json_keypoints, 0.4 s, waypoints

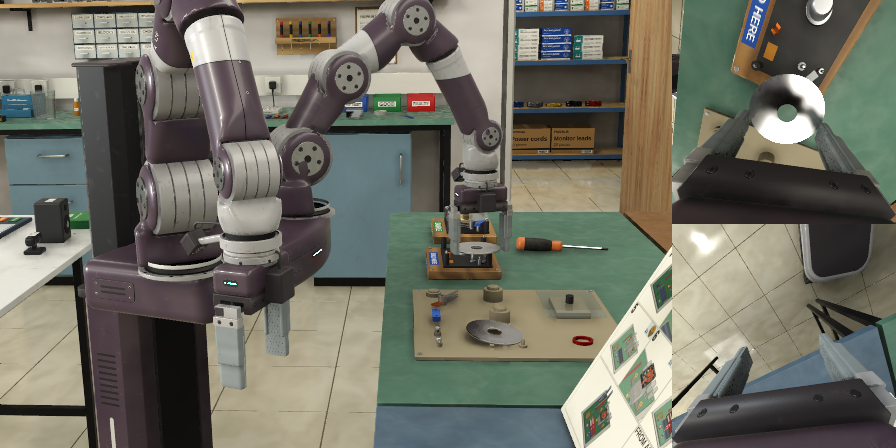R 285 -382 139, 0 0 -100, 0 100 0, 94. L 328 455 72, 0 0 -100, 83 56 0, 93. Base. Camera 770 -1222 529, -40 89 -23, 91 41 -2
{"right": {"points": [285.7, -382.1, 259.1, 285.5, -438.8, 139.0, 285.5, -324.8, 139.2]}, "left": {"points": [327.9, 454.8, 191.6, 374.8, 486.1, 71.7, 281.6, 423.0, 71.6]}, "base": [0.0, 0.0, 0.000]}

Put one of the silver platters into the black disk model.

{"right": {"points": [285.4, -381.7, 259.2, 285.3, -438.6, 139.2, 285.3, -324.6, 139.3]}, "left": {"points": [278.1, 539.5, 194.9, 328.1, 560.3, 74.8, 226.8, 520.7, 75.0]}}
